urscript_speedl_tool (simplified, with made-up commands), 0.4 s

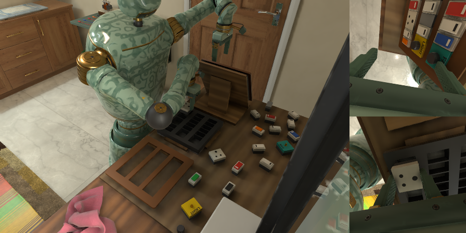R 51 654 872, 0 100 0, 81 0 -59, 45. L 214 490 1046, 0 100 0, -59 0 -80, 110. Base. Camera 740, -1 64 77, 100 1 0

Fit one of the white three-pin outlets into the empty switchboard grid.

right: speedl(in_tool([0.005, 0.000, 0.012, 0.00, 0.00, 0.02]), a=5)
right: rq_move(174)
left: speedl(in_tool([0.000, 0.000, 0.000, 0.00, 0.00, 0.00]), a=5)
left: rq_move(0)
set_base([0.000, 0.000, 0.000])
